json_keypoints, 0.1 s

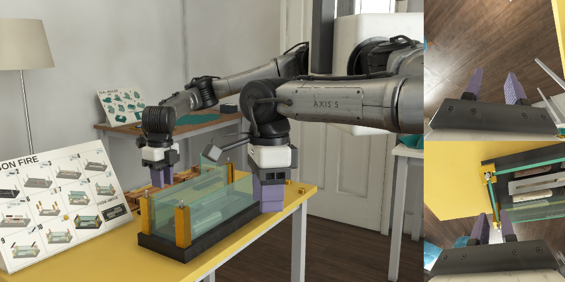R 527 -56 1013, 0 0 -100, -70 -72 0, 24. L 340 361 1109, 0 0 -100, -1 -100 0, 44. Base. Camera 508 998 1369, -11 -97 -23, -99 12 -3
{"right": {"points": [526.8, -55.8, 1132.6, 542.2, -40.3, 1012.6, 511.7, -71.5, 1012.6]}, "left": {"points": [339.5, 360.9, 1228.9, 339.6, 328.5, 1109.1, 340.1, 392.5, 1108.8]}, "base": [0.0, 0.0, 0.000]}

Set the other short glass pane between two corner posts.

{"right": {"points": [526.8, -55.9, 1132.7, 542.2, -40.3, 1012.7, 511.7, -71.6, 1012.7]}, "base": [0.6, 0.5, -0.009]}
